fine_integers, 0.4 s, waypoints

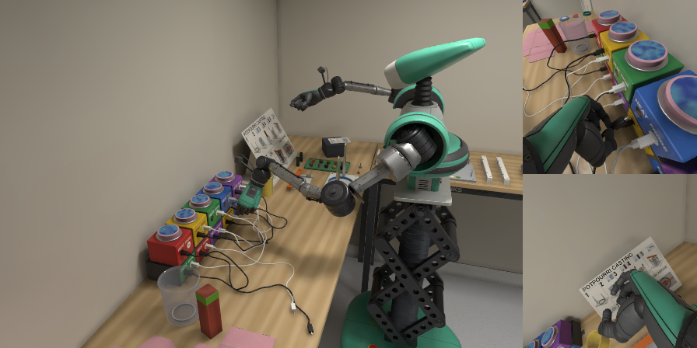R 552 -243 361, 51 72 -47, 76 -63 -16, 16, tips 17 25 107, 17 69 108, 7 44 74, -10 40 66, -21 39 60. L 625 263 88, 42 -24 -87, -1 -96 26, 0, tips 17 -38 106, 19 -53 108, 6 -45 63, -10 -43 56, -22 -42 51. Base. Camera 49 1494 895, 33 -84 -43, -94 -35 -4
55152,-24261,36118,-21292,-8670,-11587,1599,1745,2526,10662,1724,6854,10776,658,4395,7432,-994,4016,6614,-2142,3925,5990,62530,26277,8781,28086,687,6280,0,1661,-3800,10620,1887,-5297,10823,647,-4476,6257,-1046,-4260,5584,-2200,-4175,5078,0,0,0

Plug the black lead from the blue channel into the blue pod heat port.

55181,-24272,36112,-21296,-8676,-11591,1607,1737,2509,10662,1726,6859,10773,658,4396,7442,-994,4016,6623,-2119,3929,5997,63315,26441,9602,28487,98,3871,0,1779,-4438,10310,1999,-4673,10408,646,-4481,6323,-1071,-4243,5576,-2138,-4110,5080,15,-5,-2
